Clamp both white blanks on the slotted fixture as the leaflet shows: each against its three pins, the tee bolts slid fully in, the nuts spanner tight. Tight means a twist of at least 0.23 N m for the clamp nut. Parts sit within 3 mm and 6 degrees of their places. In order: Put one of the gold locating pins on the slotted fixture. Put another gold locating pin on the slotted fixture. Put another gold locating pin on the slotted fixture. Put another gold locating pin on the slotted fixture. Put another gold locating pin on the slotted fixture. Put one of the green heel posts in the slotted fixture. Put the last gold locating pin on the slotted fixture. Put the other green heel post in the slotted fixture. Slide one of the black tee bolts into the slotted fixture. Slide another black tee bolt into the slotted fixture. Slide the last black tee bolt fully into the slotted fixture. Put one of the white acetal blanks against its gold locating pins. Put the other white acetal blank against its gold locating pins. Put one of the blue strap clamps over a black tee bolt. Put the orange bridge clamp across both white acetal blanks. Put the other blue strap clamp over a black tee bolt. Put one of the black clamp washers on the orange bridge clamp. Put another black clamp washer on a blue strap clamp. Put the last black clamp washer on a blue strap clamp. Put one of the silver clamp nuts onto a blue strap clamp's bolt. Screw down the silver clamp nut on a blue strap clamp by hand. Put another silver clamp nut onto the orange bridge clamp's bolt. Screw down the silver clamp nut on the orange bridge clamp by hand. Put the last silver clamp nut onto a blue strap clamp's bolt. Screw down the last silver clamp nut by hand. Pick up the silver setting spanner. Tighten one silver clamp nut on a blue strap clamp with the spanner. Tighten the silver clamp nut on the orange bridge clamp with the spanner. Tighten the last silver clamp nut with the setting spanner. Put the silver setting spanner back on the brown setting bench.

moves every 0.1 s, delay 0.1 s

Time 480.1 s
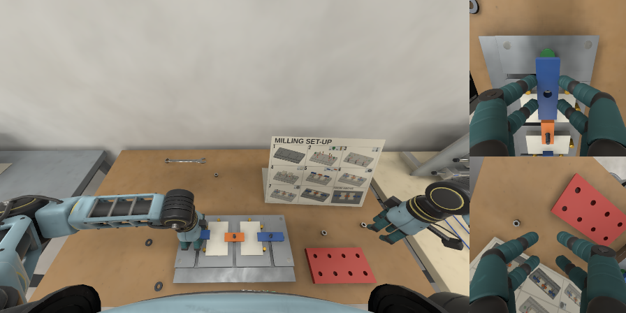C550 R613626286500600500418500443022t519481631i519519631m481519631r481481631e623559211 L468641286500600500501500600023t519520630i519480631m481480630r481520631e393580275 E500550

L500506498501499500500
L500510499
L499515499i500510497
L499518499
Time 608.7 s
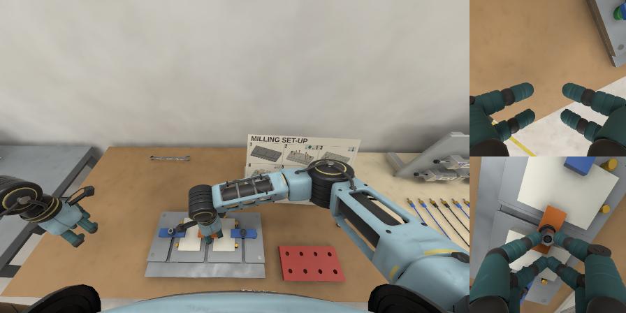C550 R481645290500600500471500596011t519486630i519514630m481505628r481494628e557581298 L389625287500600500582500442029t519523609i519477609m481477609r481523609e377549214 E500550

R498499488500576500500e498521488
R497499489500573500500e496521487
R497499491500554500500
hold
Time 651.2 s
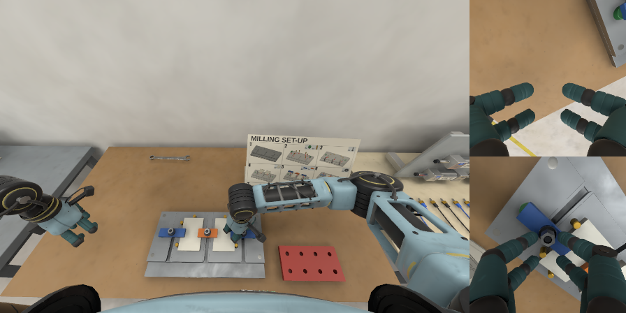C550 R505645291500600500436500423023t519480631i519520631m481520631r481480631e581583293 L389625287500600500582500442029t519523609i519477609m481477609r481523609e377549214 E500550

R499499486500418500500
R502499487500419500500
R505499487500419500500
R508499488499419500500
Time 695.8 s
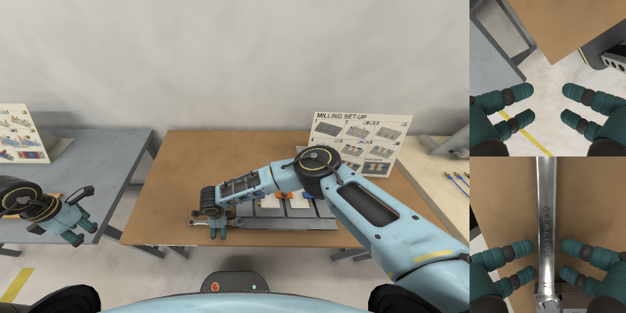C550 R487666302508600500502500600027t518478609i519522609m481522609r481478609e549571300 L389625287500600500582500442029t519523609i519477609m481477609r481523609e377549214 E500550

R499499498
hold
hold
hold
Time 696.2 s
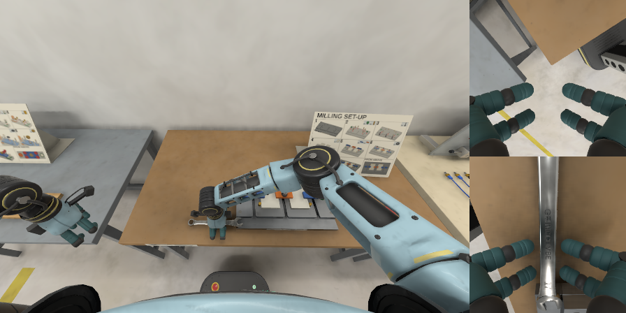C550 R487665301508600500502500600027t518478609i519522609m481522609r481478609e548571300 L389625287500600500582500442029t519523609i519477609m481477609r481523609e377549214 E500550

Rt500505500i500495500m500495500r500505500
hold
Rt500505500i500495500m500495500r500505500
Rt500505500i500495500m500495500r500505500
Rt500505500i500495500m500495500r500505500
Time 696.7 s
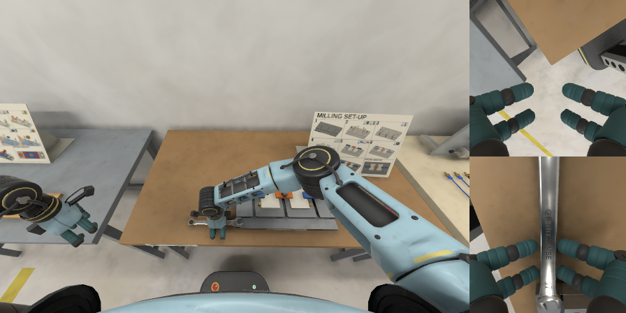C550 R487665301508600500502500600018t518483609i519518609m481517609r481483609e548571300 L389625287500600500582500442029t519523609i519477609m481477609r481523609e377549214 E500550

Rt500505500i500499500m500501500r500500501
Rt500503498i500495497m500495497r500505497
Rt500508493i500486489m500486490r500513490
Rt500512488i500479481m500479482r500520482
Rt500513488i500479480m500479481r500520481
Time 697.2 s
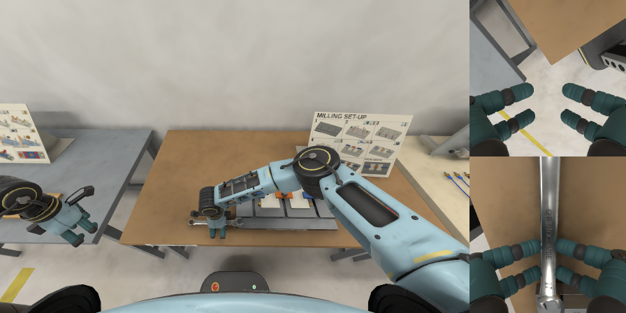C550 R487665301508600500502500600012t519487610i519516610m481516609r481485609e548571300 L389625287500600500582500442029t519523609i519477609m481477609r481523609e377549214 E500550

Ri500480481r500519482
R501498499t500512490i500480482r500519483
R501497499
R501496499
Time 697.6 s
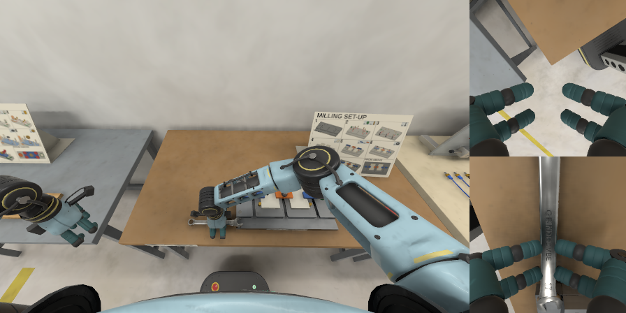C550 R487665301508600500502500600010t519488607i519514608m481514608r481487608e548571300 L389625287500600500582500442029t519523609i519477609m481477609r481523609e377549214 E500550

hold
hold
hold
hold
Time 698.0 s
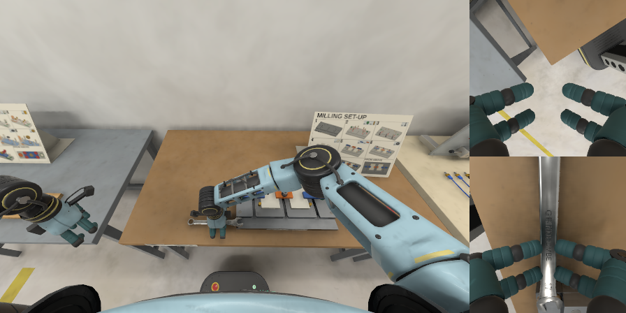C550 R487665301508600500502500600010t519488607i519514608m481514608r481487608e549571300 L389625287500600500582500442029t519523609i519477609m481477609r481523609e377549214 E500550

R501495499
R501489499500499500500
R502479500499490500500
R504471500497479500500
R508462501496467500500e510472508
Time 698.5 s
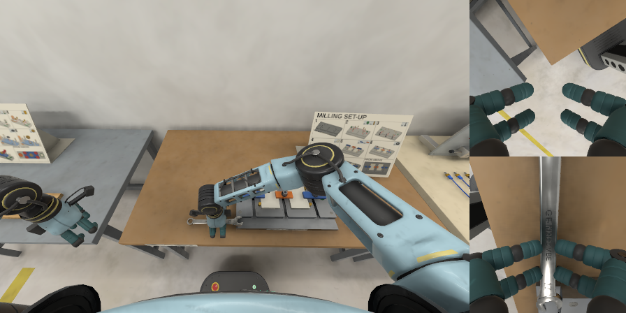C550 R487661301508600499498501600010t519488607i519514608m481514608r481486608e549570301 L389625287500600500582500442029t519523609i519477609m481477609r481523609e377549214 E500550

R514457501494458500500
R524456501494452501500t500511492
R534460501493449501500
R543467502493447501500
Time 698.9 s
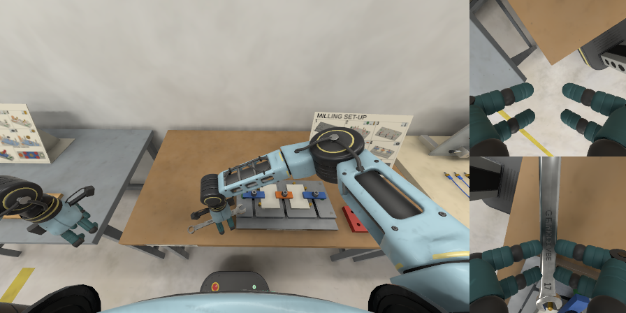C550 R490650301508600498462505592010t519488607i519514608m481514608r481486608e554561303 L389626287500600500582500442029t519523609i519477609m481477609r481523609e377549214 E500550

R549475503493447501500e546477500
R553484503493447502500e546479497
R555491503493447502500
R556496503493447502500
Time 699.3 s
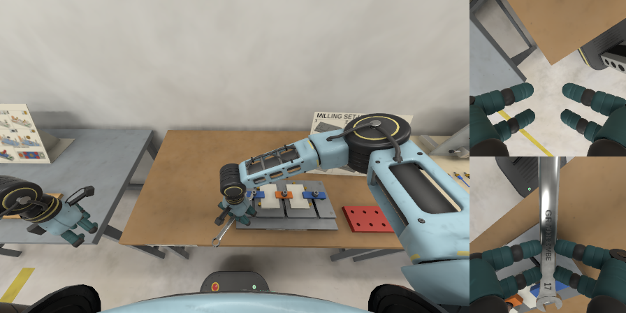C550 R506641303508600496415509551010t519487608i519514608m481514608r481486608e568553304 L389625286500600500582500442029t519523609i519477609m481477609r481523609e377549214 E500550

R557498503493447502500
R557501503493448503500
R555503502493449503500e543493483
R548508502494453503500e534496485
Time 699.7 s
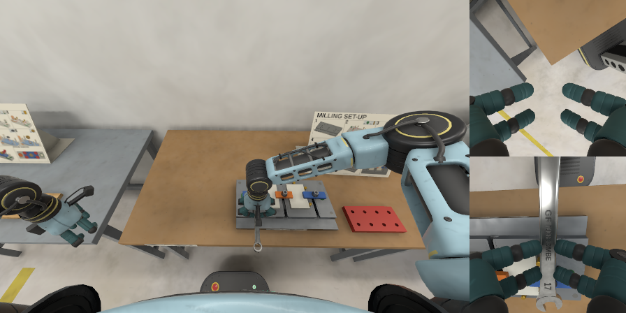C550 R523641304508599493400507497010t519487608i519514608m481514608r481486608e584549300 L389625286500600500582500442029t519523609i519477609m481477609r481523609e377549213 E500550

R539512501495460502500e525499488
R525516500496473501500e513503494
R514518499e503507499
R506516500499494500500
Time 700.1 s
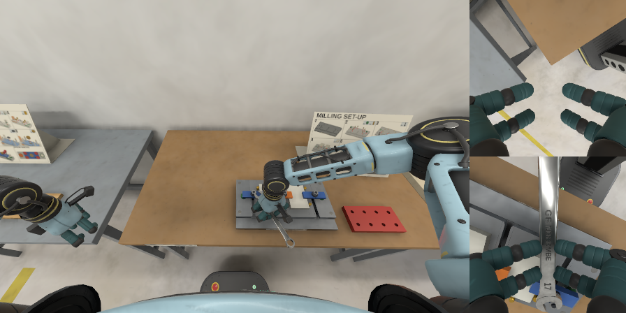C550 R533644305508599491409504459010t519487608i519514608m481514608r481486608e593549296 L389625287500600500582500442029t519523609i519477609m481477609r481523609e377549214 E500550

R502512500
R501507499
hold
hold
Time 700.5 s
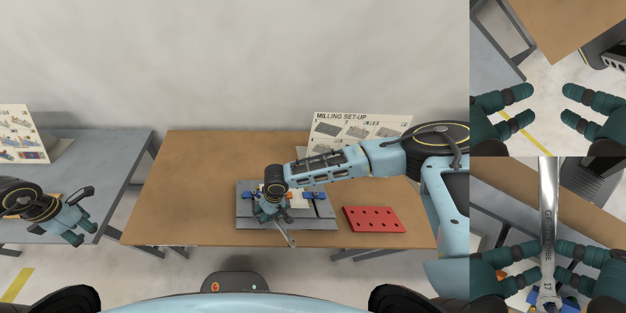C550 R535649305508599490411503454010t519487608i519514608m481514608r481486608e592551296 L389626286500600500582500442029t519523609i519477609m481477609r481523609e377549214 E500550

R501500499
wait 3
R499499503500500501500
R497499505500500502500
R495499505
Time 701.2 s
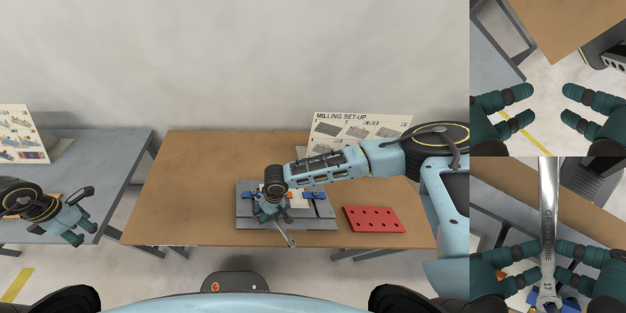C550 R534649305508599491411503454010t519487608i519514608m481514608r481486608e592552297 L389626287500600500582500442029t519523609i519477609m481477609r481523609e377549214 E500550

R494499501500501501500
R490500497500509501500
R486500494500517500500
R482499493500524500500
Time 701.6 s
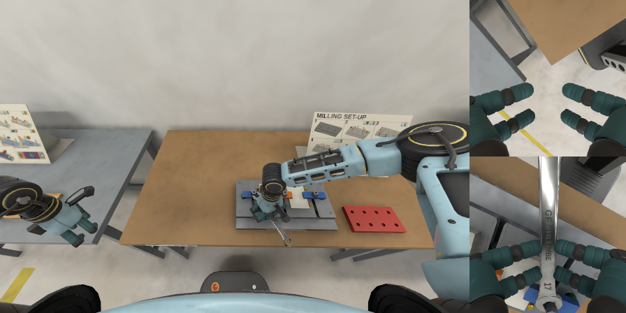C550 R532649306506599490409502458010t519487608i519514608m481513608r481486608e591552297 L389626286500600500582500442029t519523609i519477609m481477609r481523609e377549214 E500550

R480499494500526500500
R484499498500520501500
R490499502
R495499505
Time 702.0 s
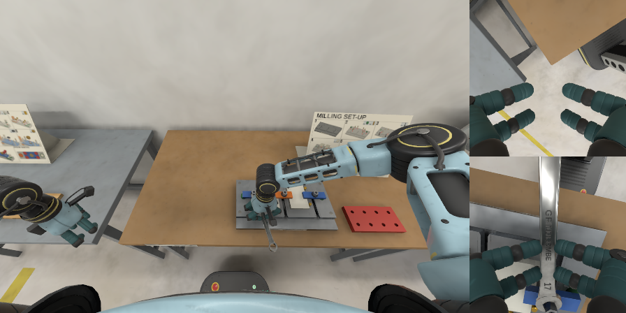C550 R526649305504599489402502482010t519487608i519514608m481513608r481486608e589554298 L389626286500600500582500442029t519523609i519477609m481477609r481523609e377549214 E500550

R498499507
R499499506
R499499505t500511492m500481480
hold
